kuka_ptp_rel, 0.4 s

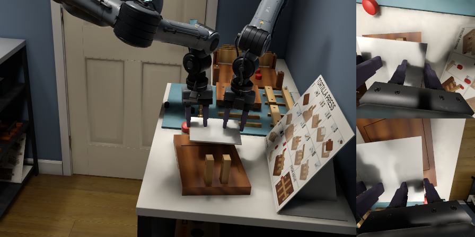R joints 80 -2 -108 97 -71 -15 49, 333 76 112, 4 5 -100, -65 -76 -7, 43. L joints 82 35 -107 103 -69 -7 106, 420 159 111, -6 -4 -100, 78 62 -7, 44. Torso joints 687. Base. Camera 1199 -866 759, -64 63 -45, 68 73 5

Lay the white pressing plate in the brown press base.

R: PTP_REL {A1 0.09, A2 7.43, A3 -3.10, A4 0.35, A5 4.96, A6 0.40, A7 -14.49}
R: GRIP(41.2)
L: PTP_REL {A1 -3.29, A2 -6.96, A3 1.34, A4 -8.28, A5 1.05, A6 -0.59, A7 5.84}
L: GRIP(42.2)
SET_base({forward 0.0, left -0.4, turn_left -0.01})
